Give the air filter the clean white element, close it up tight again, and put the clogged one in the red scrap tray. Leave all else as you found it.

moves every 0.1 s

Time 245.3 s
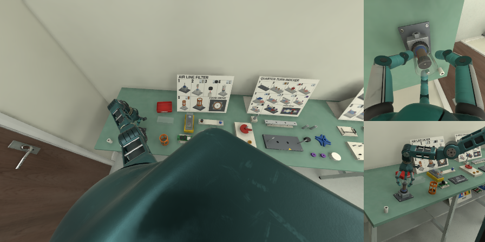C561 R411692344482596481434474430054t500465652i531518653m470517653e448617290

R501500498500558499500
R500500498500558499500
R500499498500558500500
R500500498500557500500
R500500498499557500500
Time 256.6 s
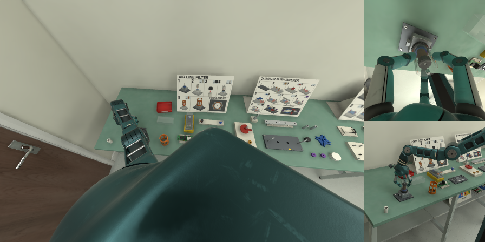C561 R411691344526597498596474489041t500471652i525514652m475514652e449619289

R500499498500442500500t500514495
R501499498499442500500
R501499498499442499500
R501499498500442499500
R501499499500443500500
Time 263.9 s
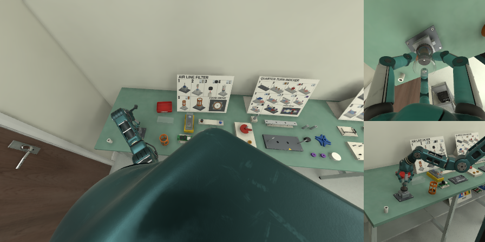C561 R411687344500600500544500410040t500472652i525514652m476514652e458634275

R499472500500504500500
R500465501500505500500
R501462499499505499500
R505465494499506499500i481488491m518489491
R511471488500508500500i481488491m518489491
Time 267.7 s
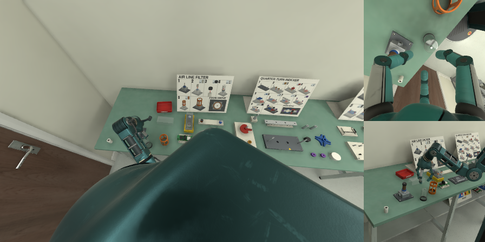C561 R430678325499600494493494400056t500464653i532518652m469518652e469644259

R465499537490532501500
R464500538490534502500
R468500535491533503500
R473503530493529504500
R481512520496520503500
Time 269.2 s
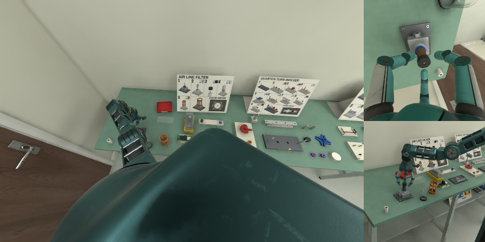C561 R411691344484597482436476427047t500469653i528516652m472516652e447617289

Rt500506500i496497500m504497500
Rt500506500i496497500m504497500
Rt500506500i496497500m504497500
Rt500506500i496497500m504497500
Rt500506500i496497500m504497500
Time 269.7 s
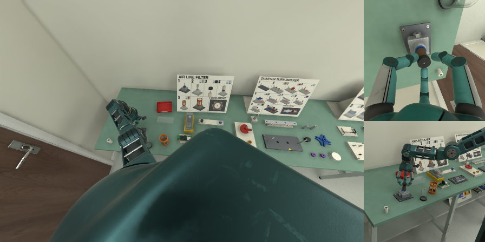C561 R411691344485597482436476427032t500477653i522513653m478512653e447617289

Rt500500499i496497500m504497500
Rt500499499i496497500m504497500
Ri495497500m502499500
Rt500504499i496497498m505497498
Rt500513495i486492492m515492492
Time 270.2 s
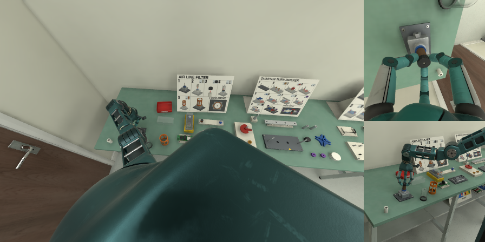C561 R411691344485597482436476427027t500477653i518510653m481511653e447617289

Rt500517493i482489489m520489489
R500500501500488500500
R499499501500468501500
R498499501500452501500t500516493i481489489m520489489
R498499501500447500500t500515493i482490490m518489490
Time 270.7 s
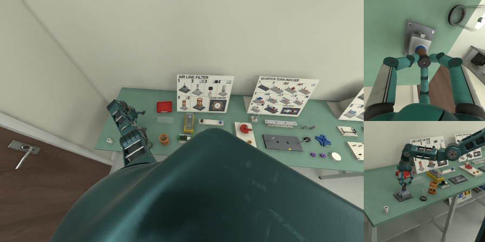C561 R411691344495597476480476405025t500479652i517510652m483510652e448619288

R498499501500447500500t500516493i481489489m519489489
R498499500500447501500t500518492i479488487m522487487
R498499500500458501500t500520490i476486485m524486485
R499499501500479500500t500521490i475486484m525485484
Rt500518491i478487486m522487486
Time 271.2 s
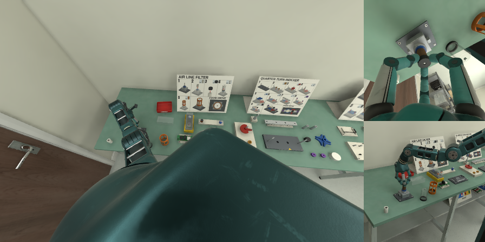C561 R411691344511597478543476413024t500479652i517510652m483510652e449620288

Rt500515493i481489489m519489489
R500499501500500501500t500517492i478488487m522487487
Rt500519491i476486485m524486485
Rt500520490i475486484m526485484
hold
R499499500500501499500t500511495i487492493m514492493
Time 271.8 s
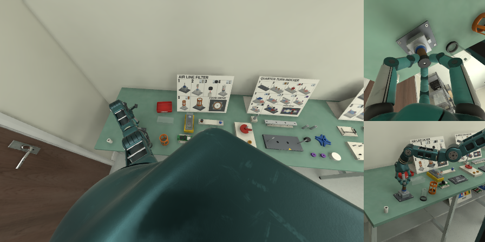C561 R411691344510597478544476413024t500479652i517510652m483510652e450621288

Rt500499500i499500500m501500500
R500499500500502500500i501500500m499500500
R500500501500503500500t500499500i501501500m499501500
R501500500499516500500t500498499i501500499m499501499
R502500500499537500500t500497500i501501499m498501499
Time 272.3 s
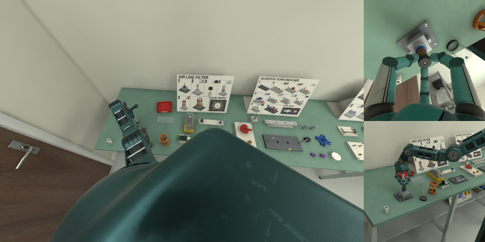C561 R411691344508597477535476409030t500477652i520512653m480511653e450620288

R502500500500552500500t500497500i502501499m497502499
R502500500500557499500i503502500m497502500
R502500499500558499500
R501500499500558499500t500499501
R501500498500558500500
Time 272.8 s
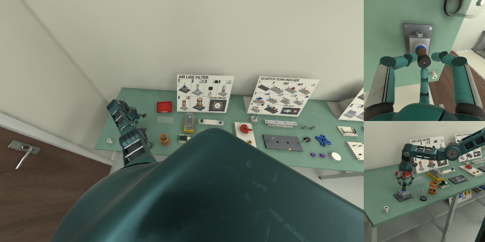C561 R411691344485597480442475422036t500474652i523513652m477513652e448618289

R501500499500558500500
R501500499500558500500
R501500499500558500500
R500500498499558500500
R500499498499558500500
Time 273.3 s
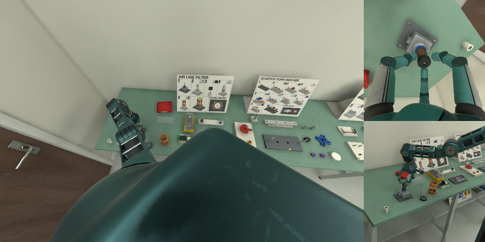C561 R411691344475597504404475513037t500473653i523513652m477513652e446613292

R499499499499558500500
R500500499499558500500
R499499499500557500500
R499500499500557500500
R499500499499558500500
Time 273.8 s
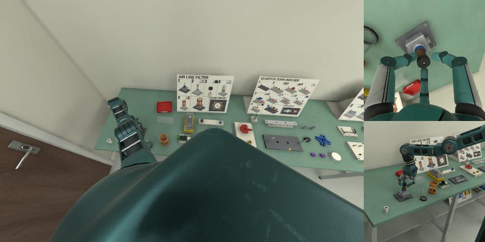C561 R411691343491597523464475590037t500473653i523513652m477513652e446611294

R499500500499558500500
R499500501500558500500
R499500501500558500500
R499500501500558501500
R499500501500558501500
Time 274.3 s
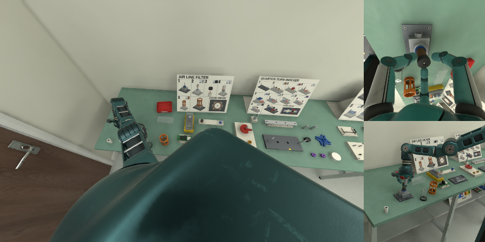C561 R411691344516597519561475575037t500473653i523513652m477513652e448614293

R500500501500558500500
R500500501500557500500
R500501502501557500500
R500501501501558500500
R500500501500558500500
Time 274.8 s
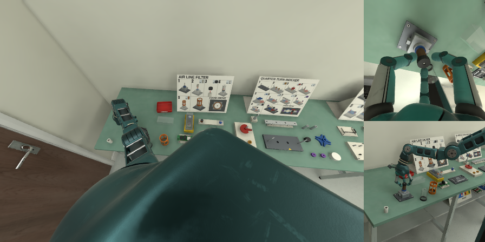C561 R411691344525597496595475483037t500473653i523513652m477513652e450619290

R500500501500558501500
R500500501501545501500
R499500500501522500500
hold
hold
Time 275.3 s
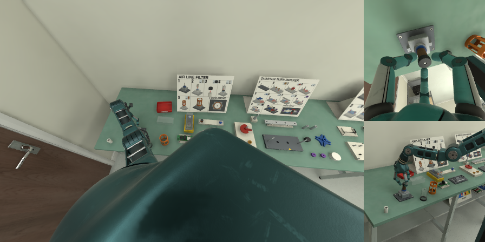C561 R410691344517597483568476430037t500473653i523513652m477513652e450620288

R500500500500500500500
hold
hold
R501500500500499500500t500506500i497498501m503498501
hold
R500500500500499500500t500506500i496498500m504498500
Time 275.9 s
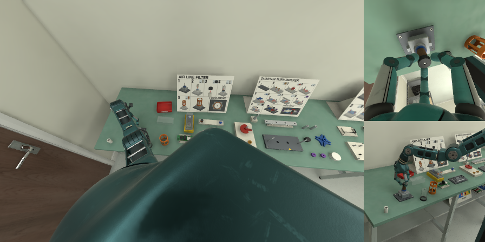C561 R411691344517597483568476431030t500478653i521512653m479512653e450620288

R500500500500498500500t500501500i495497500m505497500
R500500499500498500500t500500499i495497499m503499499
R500500499500494500500t500504498i497498498m503498498
R500500498500475500500t500510496i492495495m509495495
R500500498500454499500t500514495i486492493m514491493
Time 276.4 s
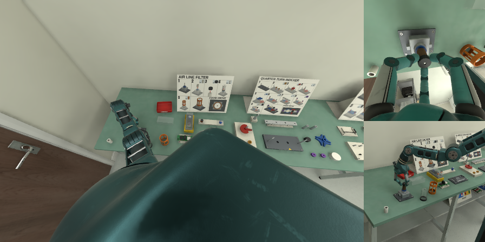C561 R411691344519597486579476443027t500478653i519511652m481511652e450620288

R500500498500444499500t500512495i488493494m512493494
R500499498499442500500t500513495i487492494m513492494
R501499498499442500500t500514494i485491492m515491492
R502499498499442500500i484490492m516490492
R502499499500442500500
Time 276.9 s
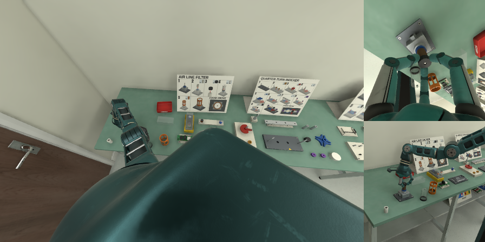C561 R411691343521597512584475549025t500480652i518510652m482510652e450617291

R502499499500442500500
R502499499500442500500
R502499500499442499500
R502499501500442499500
R502499501500443499500
